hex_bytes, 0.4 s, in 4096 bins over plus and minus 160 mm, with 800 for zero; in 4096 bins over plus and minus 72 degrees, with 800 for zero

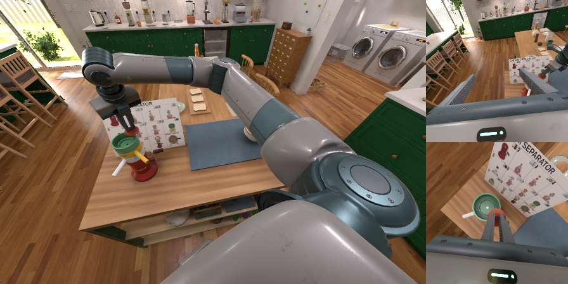R -336 388 428, -22 95 21, 68 0 74, 12. L -558 102 143, -31 47 83, 94 3 34, 128. Base. Head -36 48. Camera 717, 0 75 67, 100 0 0

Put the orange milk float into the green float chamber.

8896EC8EA80D8037F6FFF7FE7FC800800800800000800800800800800
